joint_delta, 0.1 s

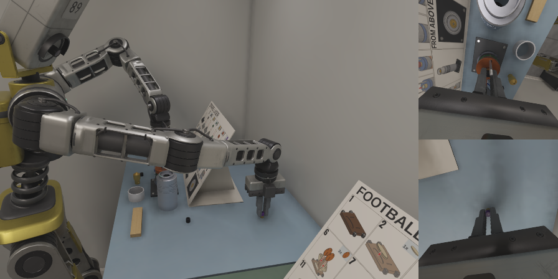R joints 76 29 -88 37 -94 77 -62, 593 -324 883, 0 0 -100, 94 -33 0, 10. L joints 116 5 -127 100 -65 55 -30, 387 -1 973, 0 0 -100, -94 33 0, 10. Torso joints 468. Base. Camera 87 -863 1397, 47 81 -35, 87 -50 1

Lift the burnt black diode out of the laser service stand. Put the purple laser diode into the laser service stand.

R517523500543499519520490 L520511518506516522493490 B500500500
